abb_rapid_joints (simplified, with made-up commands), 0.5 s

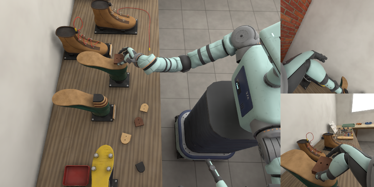R joints 57 7 -10 93 11 -130 158, 650 -202 237, 78 0 -63, 0 -100 0, 34, tips 13 6 105, 13 68 105, 5 37 53. L joints -13 84 72 132 101 -66 135, 398 332 509, 63 -75 -18, -76 -65 2, 81, tips 13 10 103, 18 -89 104, 3 -89 105. Torso joints 211. Camera 542 336 1052, 0 -39 -92, -100 -1 0
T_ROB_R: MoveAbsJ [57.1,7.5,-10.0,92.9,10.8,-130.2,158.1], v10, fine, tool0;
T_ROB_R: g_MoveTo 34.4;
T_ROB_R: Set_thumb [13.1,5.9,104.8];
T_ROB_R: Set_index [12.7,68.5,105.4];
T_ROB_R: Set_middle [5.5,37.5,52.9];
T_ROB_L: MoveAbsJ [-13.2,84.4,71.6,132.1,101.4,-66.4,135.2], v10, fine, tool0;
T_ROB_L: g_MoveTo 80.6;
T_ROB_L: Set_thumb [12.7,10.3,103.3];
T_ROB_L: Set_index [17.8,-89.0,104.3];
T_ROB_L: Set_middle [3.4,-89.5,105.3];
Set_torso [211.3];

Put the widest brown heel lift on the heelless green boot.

T_ROB_R: MoveAbsJ [53.5,8.0,-12.3,92.0,8.6,-125.7,159.3], v80, fine, tool0;
T_ROB_R: g_MoveTo 19.3;
T_ROB_R: Set_thumb [12.9,17.6,103.8];
T_ROB_R: Set_index [13.6,56.9,104.3];
T_ROB_R: Set_middle [5.5,37.5,52.8];
